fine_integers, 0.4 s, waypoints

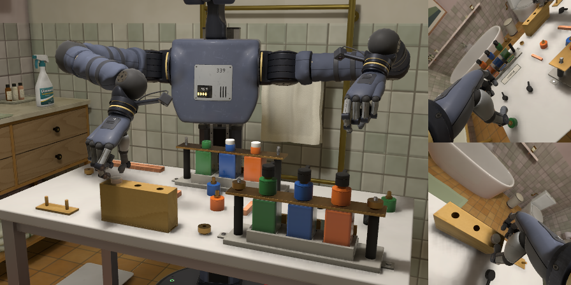R 679 -144 950, 0 -1 -100, 96 -27 0, 22, tips 17 21 107, 17 73 107, 6 44 74, -10 40 66, -21 39 59. L 531 390 1042, 0 0 -100, -87 50 0, 36, tips 15 -12 112, 15 -82 113, 6 -43 74, -10 -40 66, -21 -39 60. Base. Camera 1655 211 1277, -96 -13 -24, -13 99 0
67874,-14391,94953,24999,18934,-31,2219,1689,2099,10651,1692,7285,10718,631,4351,7411,-981,4025,6600,-2130,3852,5910,53056,38962,104168,-15752,27157,-31,3551,1524,-1191,11212,1535,-8161,11274,608,-4324,7392,-1023,-4027,6594,-2143,-3877,5966,0,0,0

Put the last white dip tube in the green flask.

67831,-14465,93668,24985,18945,-18,2188,1650,2072,10638,1692,7326,10760,632,4342,7411,-987,4022,6581,-2080,3861,5897,53059,38956,104170,-15751,27158,-31,3601,1466,-1225,11161,1495,-8156,11196,609,-4353,7329,-1029,-4022,6576,-2113,-3881,5971,1,0,4
